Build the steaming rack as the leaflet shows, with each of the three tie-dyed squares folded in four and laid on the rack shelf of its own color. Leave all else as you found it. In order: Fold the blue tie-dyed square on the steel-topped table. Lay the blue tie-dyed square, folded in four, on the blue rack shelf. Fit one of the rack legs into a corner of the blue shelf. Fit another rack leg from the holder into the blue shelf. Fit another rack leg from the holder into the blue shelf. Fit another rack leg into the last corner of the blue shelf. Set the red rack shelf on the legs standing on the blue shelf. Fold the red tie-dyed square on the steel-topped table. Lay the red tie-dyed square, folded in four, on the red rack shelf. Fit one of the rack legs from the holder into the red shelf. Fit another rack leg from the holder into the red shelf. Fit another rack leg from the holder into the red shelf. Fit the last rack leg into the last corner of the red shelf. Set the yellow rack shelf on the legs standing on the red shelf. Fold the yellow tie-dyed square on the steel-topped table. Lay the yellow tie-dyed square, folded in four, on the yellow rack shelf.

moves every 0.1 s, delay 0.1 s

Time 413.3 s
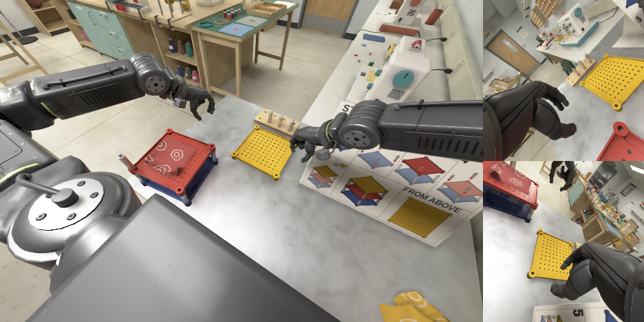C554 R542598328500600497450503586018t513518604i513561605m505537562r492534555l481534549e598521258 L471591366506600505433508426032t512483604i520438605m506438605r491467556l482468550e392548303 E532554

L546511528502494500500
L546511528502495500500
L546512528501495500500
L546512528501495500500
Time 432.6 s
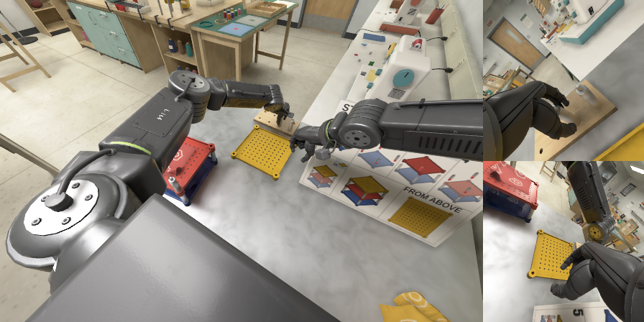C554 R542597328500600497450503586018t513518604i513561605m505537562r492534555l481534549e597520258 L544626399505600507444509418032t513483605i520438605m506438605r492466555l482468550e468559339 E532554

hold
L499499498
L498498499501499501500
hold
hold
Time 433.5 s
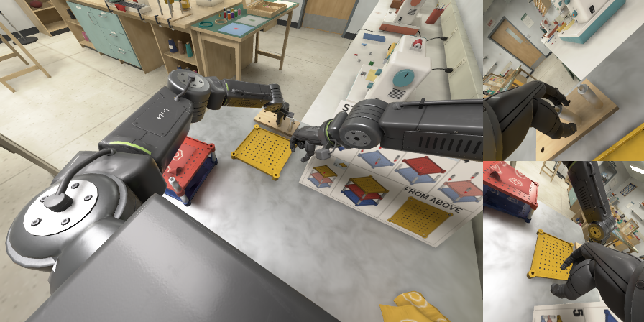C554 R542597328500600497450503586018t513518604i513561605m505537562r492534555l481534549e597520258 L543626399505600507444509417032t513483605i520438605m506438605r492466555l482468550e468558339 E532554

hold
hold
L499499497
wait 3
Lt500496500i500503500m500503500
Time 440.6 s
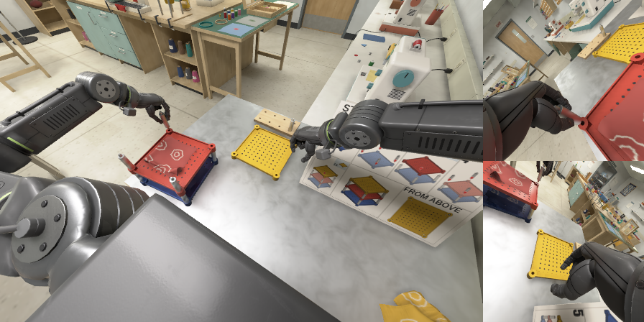C554 R542598328500600497450503586018t513518604i513561605m505537562r492534555l481534549e598520258 L431599370505600507440509420011t512474605i521450606m505450605r491465549l482466544e384561281 E532554

L501504498
L501505498
L500505499
L500506499
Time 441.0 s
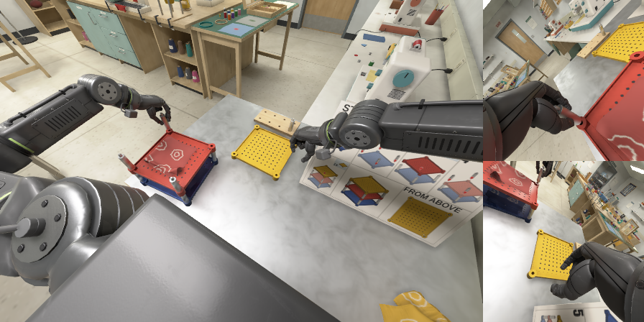C554 R542598328500600497450503586018t513518604i513561605m505537562r492534555l481534549e598520258 L431601370505600507440509421011t512474605i521450606m505450605r491465549l482466544e384561281 E532554

L500506499
L500506498
L501505498
L501505499
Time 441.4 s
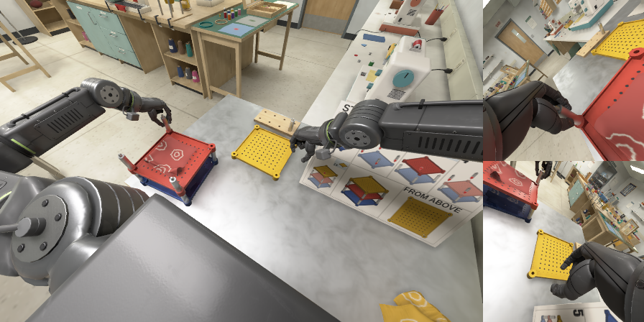C554 R542598328500600497450503586018t513518604i513561605m505537562r492534555l481534549e598520258 L431604370505600507440509421011t512474605i521450606m505450605r491465549l482466544e384561281 E532554

L501504499
hold
L500499499t502490497i498507498m500503499
hold
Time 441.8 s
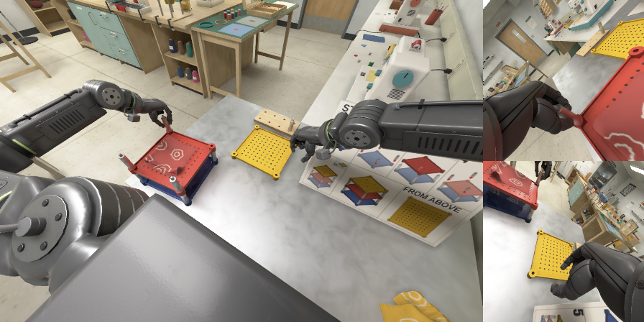C554 R542598328500600497450503586018t513518604i513561605m505537562r492534555l481534549e598521259 L431604370505600507440509421011t512474605i521450606m505450605r491465549l482466544e384561281 E532554

Lr500499499l500499500
hold
hold
hold
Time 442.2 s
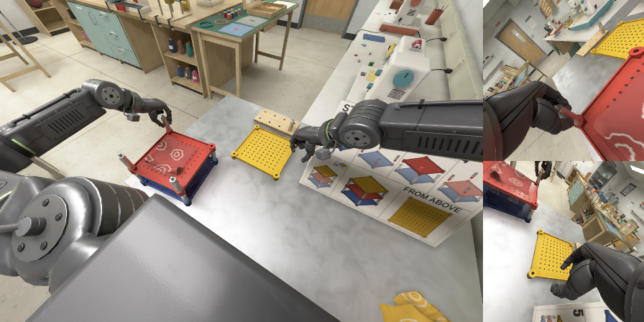C554 R542598328500600497450503586018t513518604i513561605m505537562r492534555l481534549e598521258 L431604370505600507440509421011t512474605i520450606m505450605r491464548l482465544e384561281 E532554

Lt501494498i499505498m500502499
Lt500498500i500501500m500501500
Lt500501500i500499500m500499500
Lt500501500i500498500m500498500
Lt500502500i500498500m500497500
Lt500502500i500497500m500497500
Lt500506500i499492500m500493500r500500501l500500501
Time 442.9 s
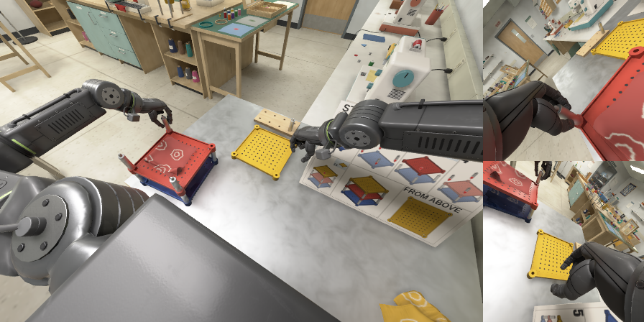C554 R542598328500600497450503586018t513518604i513561605m505537562r492534555l481534549e598520258 L431604370505600507440509420016t512476605i520448606m505448605r491464548l482465544e384561281 E532554

Lt501507500i499490500m500491500r500501504l500501503
Li500493499m500493500r500500503
Lr500502505l501502504
hold
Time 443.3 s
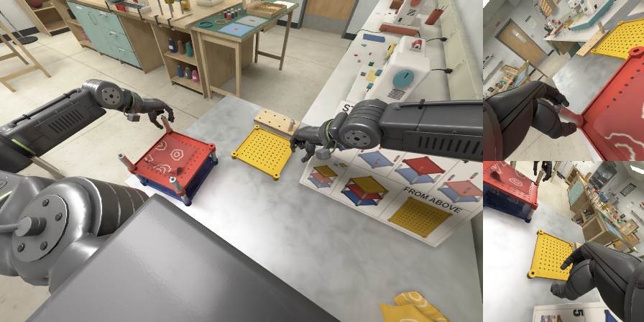C554 R542598328500600497450503586018t513518604i513561605m505537562r492534555l481534549e598521258 L431604370505600507440509420031t513483605i520439606m505439605r492465551l482466546e384561281 E532554

Ll501501502
Lr500500502l500500502
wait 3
L500497499t500499500
L500491499
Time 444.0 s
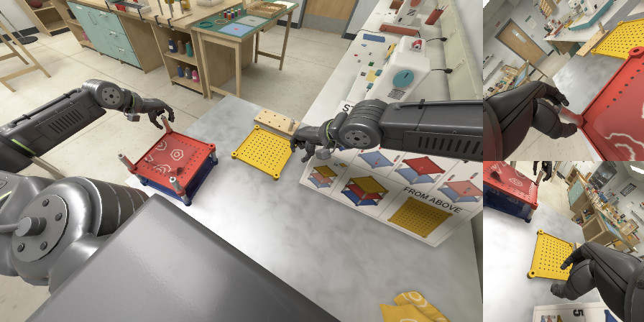C554 R542598328500600497450503586018t513518604i513561605m505537562r492534555l481534549e598521258 L431604370505600507440509420032t513483605i520439605m505439605r492466555l482467550e384561281 E532554

L500484498
L501480498
L501478498
L501479499
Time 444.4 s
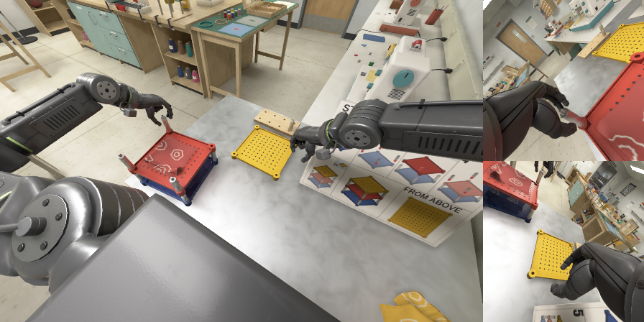C554 R542598328500600497450503586018t513518604i513561605m505537562r492534555l481534549e598521258 L431599370505600507440509421032t513483605i520439605m505439605r492466555l482467550e384561281 E532554

L500478499
L500478499
L500480498
hold
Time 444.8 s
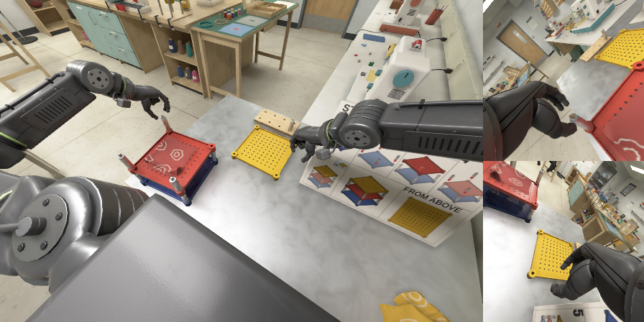C554 R542598328500600497450503586018t513518604i513561605m505537562r492534555l481534549e598521258 L431592370505600507440509420032t513483605i520439605m505439605r492466555l482467550e384560281 E532554

hold
hold
hold
L506498500
L514496501
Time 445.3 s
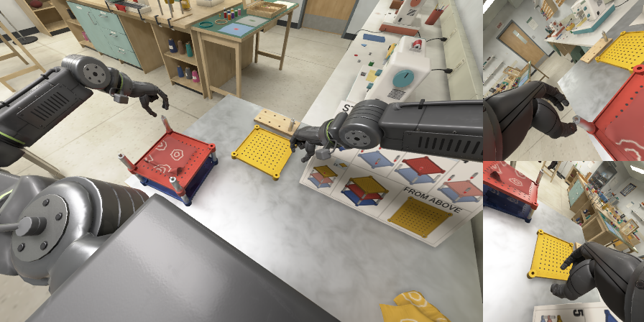C554 R542598328500600497450503586018t513518604i513561605m505537562r492534555l481534549e598521258 L431590369505600507440509420032t513483605i520439605m505439605r492466555l482467550e384559282 E532554

L526495504
L536494505e506496522
L545494507
L549494508501500500500
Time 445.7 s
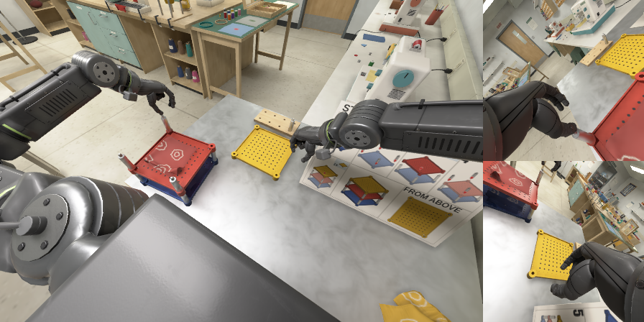C554 R542598328500600497450503586018t513518604i513561605m505537562r492534555l481534549e598520258 L438589371505600507440508420032t513483605i520439605m505439605r492466555l482467550e385558286 E532554

L552496508
L552497507
L552498507
L552499508
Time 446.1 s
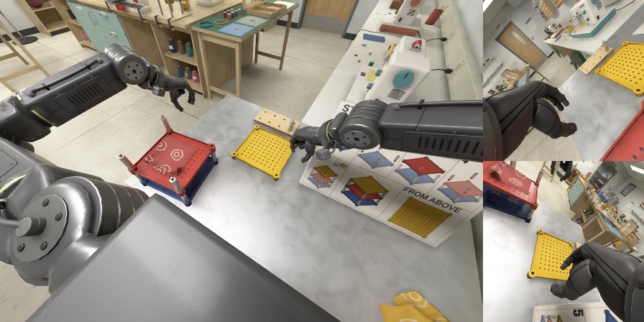C554 R542598328500600497450503586018t513518604i513561605m505537562r492534555l481534549e598520258 L455588374505600507440508420032t513483605i520439605m505439605r492466555l482467550e389554297 E532554

L552500508
L553502508
L553504508
L552506508
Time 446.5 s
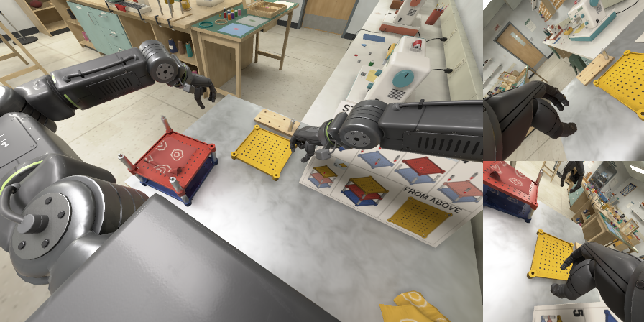C554 R542598328500600497450503586018t513518604i513561605m505537562r492534555l481534549e598520258 L473588377505600507440508420032t513483605i520439605m505439605r492466555l482467550e396549310 E532554

L552508508
L552508508
L552510508e541490532
L551511508
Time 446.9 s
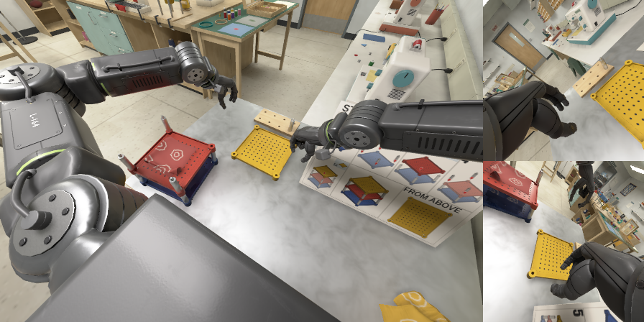C554 R542598328500600497450503586018t513518604i513561605m505537562r492534555l481534549e598520258 L490591381505600507440508421032t513483605i520439605m505439605r492466555l482467550e408546322 E532554

L551512508
L551512508
L551513508
L551513508
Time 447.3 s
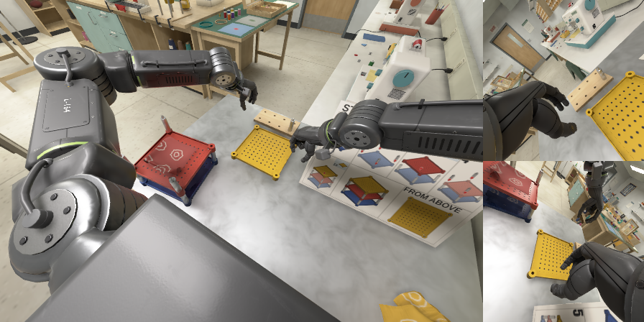C554 R542598328500600497450503586018t513518604i513561605m505537562r492534555l481534549e598520258 L508595384505600507440508421032t513483605i520439605m505439605r492466555l482467550e423543332 E532554

L550514508
L550515508e550504514
L549515508e553505512
L549516508e554507509
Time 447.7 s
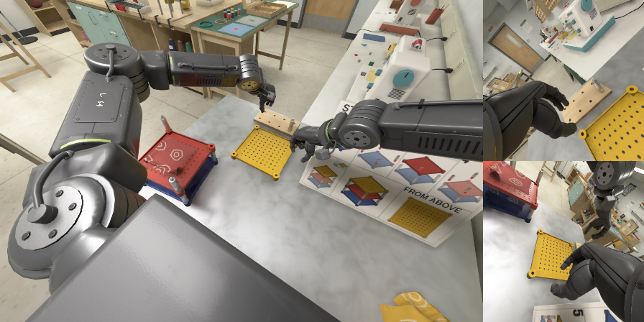C554 R542598328500600497450503586018t513518604i513561605m505537562r492534555l481534549e598520258 L525600387505600507440508421032t513483605i520439605m505439605r492466555l482467550e439544338 E532554

L548517508
L547518508
L543519507
L539519506
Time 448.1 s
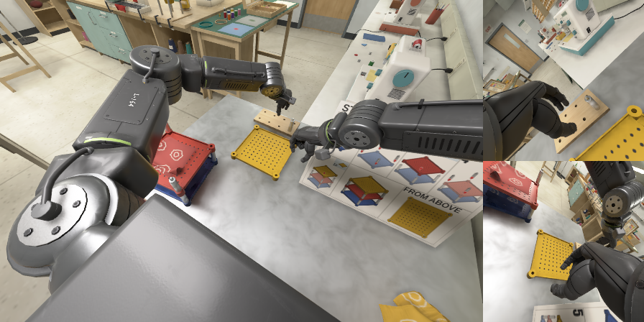C554 R542598328500600497450503586018t513518604i513561605m505537562r492534555l481534549e597520258 L542606390505600506440508421032t513483605i520439605m505439605r492466555l482467550e457547341 E532554

L529515504
L520511503
L510506502
hold
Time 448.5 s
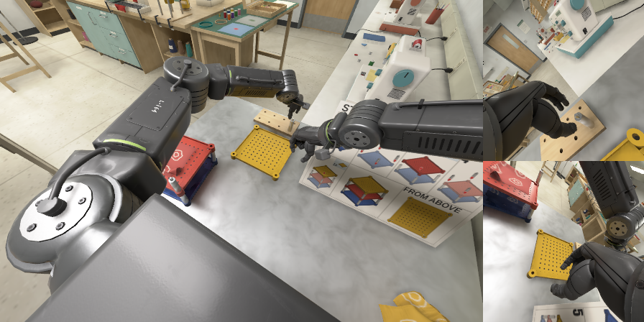C554 R541598328500600497450503586018t513518604i513561605m505537562r492534555l481534549e597520258 L553612392505600507440508421032t513483605i520439605m505439605r492466555l482467550e469552340 E532554

hold
L500499499
hold
hold
L499503498
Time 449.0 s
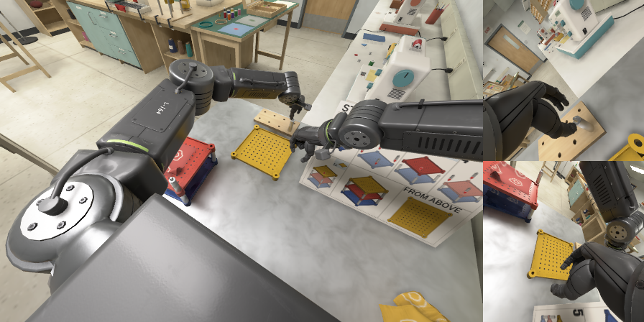C554 R542598328500600497450503586018t513518604i513561605m505537562r492534555l481534549e597520258 L554613392505600507440509421032t513483605i520439605m505439605r492466555l482467550e471553339 E532554

L499508498
L499516498
L500522498
L500525499500499500500e510511497
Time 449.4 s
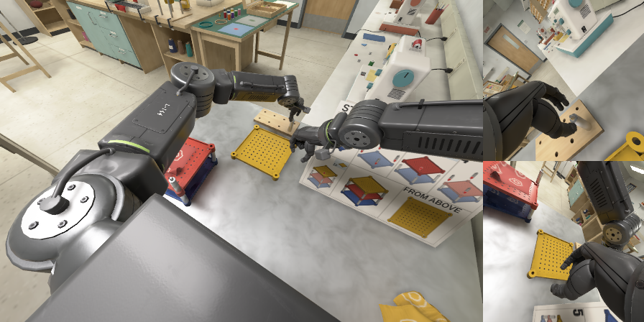C554 R542598328500600497450503586018t513518604i513561605m505537562r492534555l481534549e597520258 L554617392505600507440509421032t513483605i520439605m505439605r492466555l482467550e472554339 E532554

L499525498e509512497
L499520498
L499514498
hold
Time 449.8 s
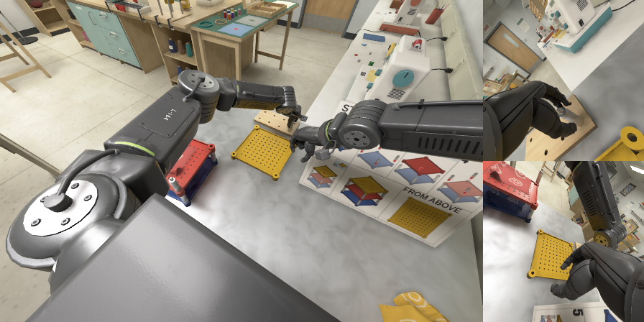C554 R542598328500600497450503586018t513518604i513561605m505537562r492534555l481534549e597520258 L554626392505600507441509420032t513483605i520439605m505439605r492466555l482467550e474559338 E532554

L500503499
hold
hold
hold
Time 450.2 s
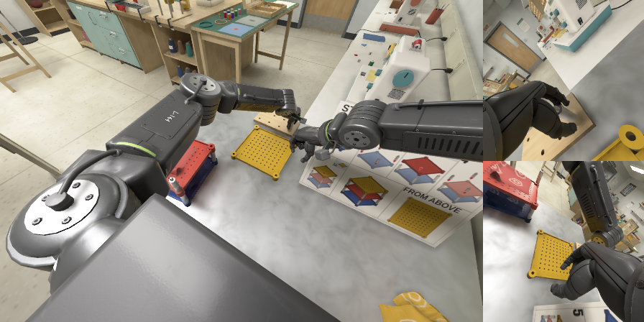C554 R542598328500600497450503586018t513518604i513561605m505537562r492534555l481534549e597520258 L554627392505600507441509420032t513483605i520439605m505439605r492466555l482467550e474559338 E532554

Lt500496500i500502500m500503500
Lt500494500i500505500m500505500
Lt500494500m500505500
Lt500494500i500505500m500505500
Lt500495500i500505500m500505500
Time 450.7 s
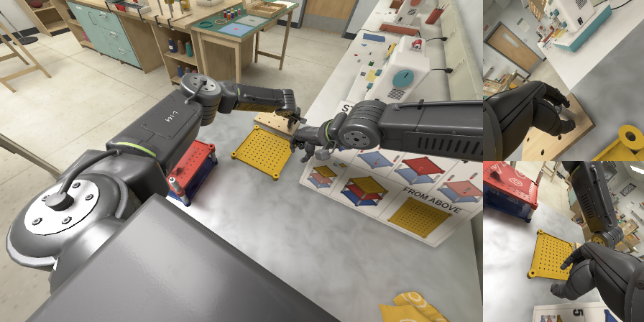C554 R542598328500600497450503586018t513518604i513561605m505537562r492534555l481534549e597520258 L554627392505600507441509420020t513476605i520444605m505444605r492466555l482467550e474559338 E532554

Lt500495500i500505500m500505500
Lt499495500i500505500m500505500
Lt500499500i500501500m500506500
Lt500496499i499501500m500501500
